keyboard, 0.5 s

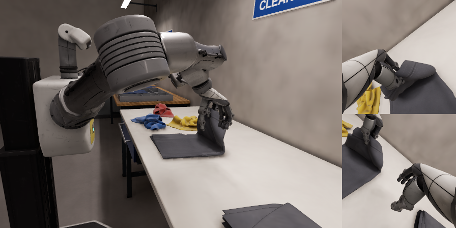R 156 218 715, -1 100 0, 91 0 42, 69, tips 12 9 134, 25 94 135, 7 94 136, -12 94 132. L 205 243 965, -1 100 0, -94 -1 -34, 1, tips 16 -37 134, 27 -54 136, 2 -54 137, -11 -50 131. Base. Camera 1227, 1 24 97, 100 -3 0

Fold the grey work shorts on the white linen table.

R> a5 r3 s2 L> a4 r3 s2 x1 B -93 0 -0.2
